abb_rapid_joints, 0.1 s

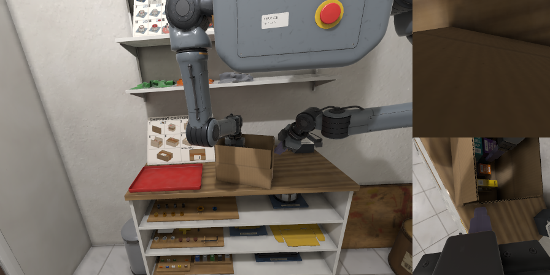R joints 2 41 -80 126 34 -53 -39, 250 -35 192, 50 37 -78, 86 -9 50, 0. L joints -2 0 -15 86 8 -85 -5, 404 158 68, 0 0 -100, -20 -98 0, 64. Torso joints 699. Base. Camera -547 89 545, 92 21 -34, 20 -98 -7
T_ROB_R: MoveAbsJ [1.5,41.5,-80.3,126.4,33.8,-53.2,-39.3], vmax, fine, tool0;
T_ROB_R: g_MoveTo 0.0;
T_ROB_L: MoveAbsJ [-2.0,-0.1,-14.8,86.5,7.9,-84.6,-4.8], vmax, fine, tool0;
T_ROB_L: g_MoveTo 63.9;
Set_torso [699.2];
Set_base [0.0,0.0,0.0];

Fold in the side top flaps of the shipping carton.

T_ROB_R: MoveAbsJ [1.6,42.5,-78.8,126.2,29.3,-52.4,-34.3], vmax, fine, tool0;
T_ROB_R: g_MoveTo 0.3;
T_ROB_L: MoveAbsJ [-2.7,0.6,-15.6,89.4,8.6,-86.3,-4.2], vmax, fine, tool0;
